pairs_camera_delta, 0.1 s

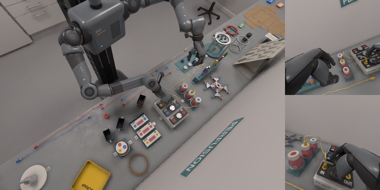R 184 13 955, 34 13 93, 60 73 -33, 21, tips 16 31 123, 26 73 125, 6 62 123, -13 42 60. L 327 -220 890, -24 54 81, -71 -67 23, 32, tips 17 -22 123, 26 -71 125, 6 -71 124, -13 -40 67. Base. Camera 1780, 6 -40 -92

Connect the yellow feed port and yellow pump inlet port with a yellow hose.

R: position x=-11 y=-5 z=-36 rotation rx=+0.0 ry=-0.1 rz=+0.0 grip=+12 thumb thumb_x=+1 thumb_y=-7 thumb_z=+0 index index_x=+0 index_y=-1 index_z=+0 middle middle_x=+0 middle_y=+8 middle_z=+2 ring ring_x=+0 ring_y=-1 ring_z=+5 | L: position x=+0 y=+0 z=+0 rotation rx=-0.1 ry=+0.0 rz=+0.0 grip=-1 thumb thumb_x=+0 thumb_y=+1 thumb_z=+0 index index_x=+0 index_y=+0 index_z=+0 middle middle_x=+0 middle_y=+0 middle_z=+0 ring ring_x=+0 ring_y=+0 ring_z=+0 | base forward=+0 left=+0 turn_left=+0.0
